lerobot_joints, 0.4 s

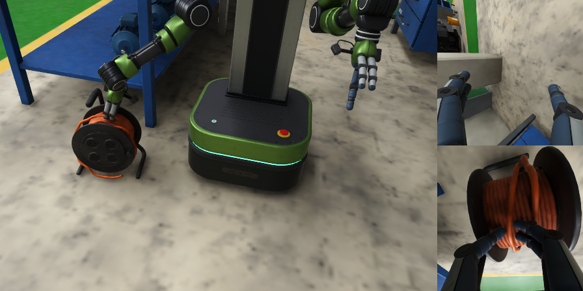R joints 48 -1 66 -39 -86 -34, 221 -519 250, -2 -26 -97, 100 3 -3, 14, tips 0 -17 145, 12 14 146, -12 15 146. L joints 15 -18 140 3 -112 -14, 429 280 604, 77 0 -64, -64 0 -77, 126, tips 0 75 145, 12 -74 147, -12 -74 147. Torso joints 280. Camera 1296 75 1042, -78 -13 -61, -21 98 7
{"right_j1.pos": 47.9, "right_j2.pos": -1.4, "right_j3.pos": 65.8, "right_j4.pos": -39.4, "right_j5.pos": -86.4, "right_j6.pos": -33.7, "right_grip.pos": 11, "right_thumb_x.pos": 0.0, "right_thumb_y.pos": -16.6, "right_thumb_z.pos": 145.1, "right_index_x.pos": 11.5, "right_index_y.pos": 14.2, "right_index_z.pos": 145.9, "right_middle_x.pos": -11.5, "right_middle_y.pos": 15.5, "right_middle_z.pos": 146.4, "left_j1.pos": 15.0, "left_j2.pos": -18.2, "left_j3.pos": 139.9, "left_j4.pos": 2.9, "left_j5.pos": -112.0, "left_j6.pos": -13.6, "left_grip.pos": 100, "left_thumb_x.pos": 0.0, "left_thumb_y.pos": 75.2, "left_thumb_z.pos": 145.4, "left_index_x.pos": 11.5, "left_index_y.pos": -74.1, "left_index_z.pos": 146.5, "left_middle_x.pos": -11.5, "left_middle_y.pos": -74.1, "left_middle_z.pos": 146.5, "t1.pos": 279.7}

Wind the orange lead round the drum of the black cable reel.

{"right_j1.pos": 47.8, "right_j2.pos": -1.4, "right_j3.pos": 65.8, "right_j4.pos": -39.5, "right_j5.pos": -86.5, "right_j6.pos": -33.6, "right_grip.pos": 5, "right_thumb_x.pos": 0.0, "right_thumb_y.pos": -13.1, "right_thumb_z.pos": 145.1, "right_index_x.pos": 11.5, "right_index_y.pos": 10.2, "right_index_z.pos": 146.4, "right_middle_x.pos": -11.5, "right_middle_y.pos": 12.0, "right_middle_z.pos": 146.4, "left_j1.pos": 15.0, "left_j2.pos": -18.2, "left_j3.pos": 140.0, "left_j4.pos": 2.9, "left_j5.pos": -112.0, "left_j6.pos": -13.6, "left_grip.pos": 100, "left_thumb_x.pos": 0.0, "left_thumb_y.pos": 75.2, "left_thumb_z.pos": 145.4, "left_index_x.pos": 11.5, "left_index_y.pos": -74.1, "left_index_z.pos": 146.5, "left_middle_x.pos": -11.5, "left_middle_y.pos": -74.1, "left_middle_z.pos": 146.5, "t1.pos": 279.7}
